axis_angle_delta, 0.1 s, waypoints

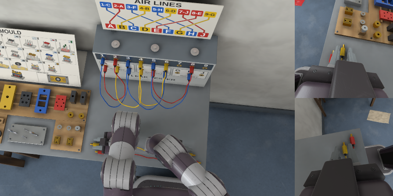R 312 -66 37, 0 -73 -69, -100 0 0, 27. L 313 353 38, 0 73 -69, 100 0 0, 25. Base. Camera 137 97 1487, 28 3 -96, 11 -99 0

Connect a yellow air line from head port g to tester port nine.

right position: 0.0 -0.1 -1.5; rotation: -0.50 -0.42 -0.76 0.4
left position: 0.0 0.0 -1.6; rotation: 0.81 -0.07 -0.58 0.4
base: 0.1 0.0 0.0
